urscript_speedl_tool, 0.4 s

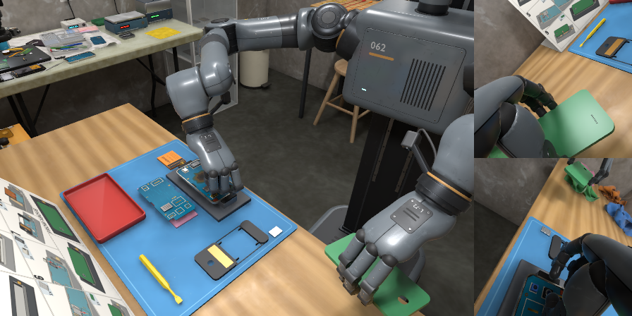R -36 510 559, -1 100 2, 53 3 -85, 8, tips 17 29 108, 25 64 109, 6 44 75, -13 40 67. L 199 444 310, 1 100 0, 89 -1 47, 67, tips 17 -6 124, 28 -90 125, 6 -90 125, -16 -90 121. Camera 1355, 0 61 79, 100 1 0

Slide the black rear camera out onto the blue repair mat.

speedl(in_tool([0.000, -0.002, 0.003, 0.00, 0.00, 0.00]), a=5) # right
rq_move(234) # right
set_thumb([0.000, 0.000, 0.000]) # right
set_index([0.000, 0.000, 0.000]) # right
set_middle([0.000, 0.000, 0.000]) # right
set_ring([0.000, 0.000, 0.000]) # right
speedl(in_tool([0.000, 0.000, 0.000, 0.00, 0.00, 0.00]), a=5) # left
rq_move(117) # left
set_thumb([0.000, 0.000, 0.000]) # left
set_index([0.003, 0.002, 0.001]) # left
set_middle([0.000, 0.000, 0.000]) # left
set_ring([0.000, 0.000, 0.000]) # left
